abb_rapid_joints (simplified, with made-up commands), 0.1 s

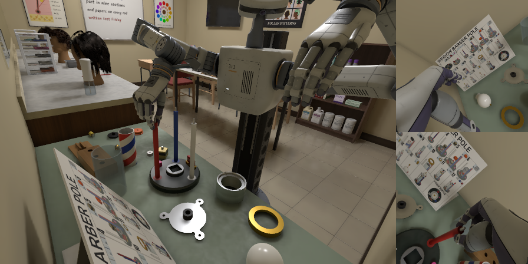R joints 114 23 -106 98 75 -64 72, 592 -11 221, 1 2 -100, 98 18 1, 2, tips 14 35 125, 19 59 126, 7 45 69, -10 42 61, -22 41 56. L joints 110 68 -71 99 91 -91 20, 521 359 383, 0 0 -100, -98 20 0, 96, tips 15 12 123, 21 -106 124, 4 -106 125, -13 -107 122, -28 -104 102. Torso joints 573. Base. Camera 932 447 470, -69 -58 -44, -66 75 5
T_ROB_R: MoveAbsJ [113.6,23.0,-106.0,98.0,75.4,-64.2,71.5], v10, fine, tool0;
T_ROB_R: g_MoveTo 2.1;
T_ROB_R: Set_thumb [13.6,34.6,124.8];
T_ROB_R: Set_index [19.5,58.7,125.6];
T_ROB_R: Set_middle [6.8,44.8,69.0];
T_ROB_R: Set_ring [-10.3,42.1,61.4];
T_ROB_R: Set_little [-22.1,41.2,55.6];
T_ROB_L: MoveAbsJ [109.7,68.4,-70.8,98.8,90.5,-90.9,20.2], v10, fine, tool0;
T_ROB_L: g_MoveTo 96.0;
T_ROB_L: Set_thumb [15.0,12.0,123.1];
T_ROB_L: Set_index [21.1,-105.6,124.2];
T_ROB_L: Set_middle [4.0,-106.2,125.3];
T_ROB_L: Set_ring [-12.6,-106.9,121.5];
T_ROB_L: Set_little [-28.2,-104.4,102.2];
Set_torso [573.3];
Set_base [0.0,0.0,0.0];

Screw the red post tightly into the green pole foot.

T_ROB_R: MoveAbsJ [113.6,22.9,-106.0,98.0,75.4,-64.2,71.6], v20, fine, tool0;
T_ROB_R: g_MoveTo 0.0;
T_ROB_R: Set_thumb [19.8,44.7,120.9];
T_ROB_R: Set_index [17.1,49.7,121.6];
T_ROB_R: Set_middle [6.8,44.7,68.1];
T_ROB_R: Set_ring [-10.3,42.1,60.8];
T_ROB_R: Set_little [-21.4,41.3,54.7];
T_ROB_L: MoveAbsJ [109.7,68.4,-70.8,98.9,90.5,-90.9,20.2], v10, fine, tool0;
Set_base [0.0,0.1,0.0];
